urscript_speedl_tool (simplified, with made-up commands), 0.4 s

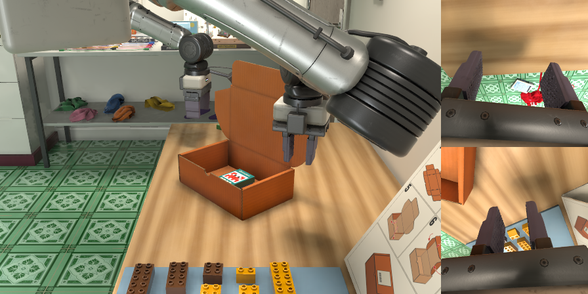R 144 350 792, 0 100 0, 93 0 -37, 30. L -69 403 1238, 0 100 0, -28 -1 -96, 76. Base. Camera 510, -1 39 92, 100 1 0

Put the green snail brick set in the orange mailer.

right: speedl(in_tool([0.000, 0.000, 0.000, 0.00, 0.00, 0.00]), a=5)
right: rq_move(173)
left: speedl(in_tool([0.053, -0.261, 0.004, 0.00, 0.01, 0.55]), a=5)
left: rq_move(50)
set_base([0.000, 0.000, 0.000])
